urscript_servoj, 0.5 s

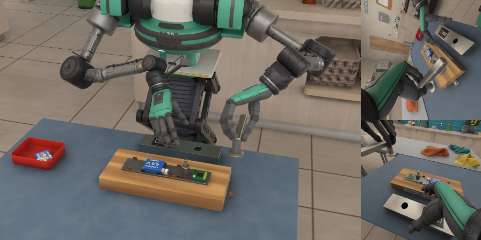R joints 48 21 -67 120 15 -78 89, 412 119 82, 0 50 -87, 100 0 0, 96, tips 15 -13 123, 21 106 124, 4 106 125, -12 107 121, -28 102 104. L joints 43 64 -20 99 99 -73 -80, 540 303 189, 50 0 -87, -2 100 -1, 15, tips 15 -32 124, 21 -61 125, 5 -62 126, -12 -52 120, -28 -57 109. Torso joints 237. Base. Camera 1385 382 752, -82 -22 -53, -27 96 1
servoj([0.8318, 0.3579, -1.1720, 2.0896, 0.2676, -1.3633, 1.5516]) # right
rq_move(0) # right
set_thumb([0.015, -0.013, 0.123]) # right
set_index([0.021, 0.106, 0.124]) # right
set_middle([0.004, 0.106, 0.125]) # right
set_ring([-0.012, 0.107, 0.121]) # right
set_little([-0.028, 0.102, 0.104]) # right
servoj([0.7543, 1.1097, -0.3432, 1.7317, 1.7204, -1.2758, -1.3935]) # left
rq_move(216) # left
set_thumb([0.015, -0.032, 0.124]) # left
set_index([0.021, -0.061, 0.125]) # left
set_middle([0.005, -0.062, 0.126]) # left
set_ring([-0.012, -0.052, 0.120]) # left
set_little([-0.028, -0.057, 0.109]) # left
set_torso([0.237])
set_base([0.000, 0.000, 0.0000])

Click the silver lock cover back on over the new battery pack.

servoj([0.7706, 0.3596, -1.2126, 2.0413, 0.1754, -1.3011, 1.5867]) # right
rq_move(37) # right
set_thumb([0.015, -0.001, 0.124]) # right
set_index([0.021, 0.097, 0.125]) # right
set_middle([0.004, 0.093, 0.125]) # right
set_ring([-0.012, 0.094, 0.121]) # right
set_little([-0.028, 0.095, 0.107]) # right
servoj([0.7559, 1.1097, -0.3437, 1.7321, 1.7204, -1.2775, -1.3917]) # left
rq_move(255) # left
set_thumb([0.015, -0.054, 0.116]) # left
set_index([0.020, -0.046, 0.120]) # left
set_middle([0.004, -0.054, 0.122]) # left
set_little([-0.028, -0.058, 0.109]) # left
set_base([0.000, 0.000, -0.0002])
